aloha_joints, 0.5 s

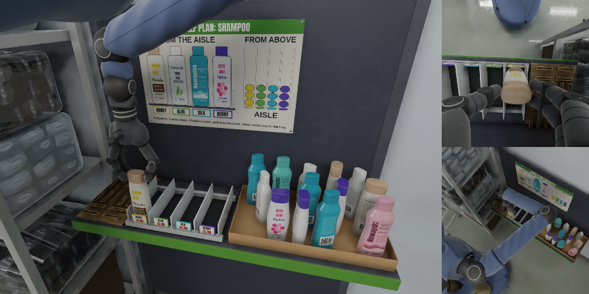R joints 98 20 -115 111 -66 -2 91, 651 0 185, 1 1 -100, 2 100 1, 48, tips 0 -37 176, 15 34 178, -15 34 178. Torso joints 909. Base. Camera 59 -416 605, 87 23 -45, 24 -97 -2
[1.711, 0.343, -2.003, 1.944, -1.155, -0.027, 1.590, 0.32, 0.000, -0.037, 0.176, 0.015, 0.034, 0.178, -0.015, 0.034, 0.178, 0.909, 0.000, 0.000, 0.000]

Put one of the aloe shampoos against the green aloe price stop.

[1.716, 0.345, -1.999, 1.948, -1.159, -0.022, 1.592, 0.34, 0.000, -0.039, 0.177, 0.015, 0.036, 0.178, -0.015, 0.037, 0.178, 0.909, 0.000, 0.000, 0.000]
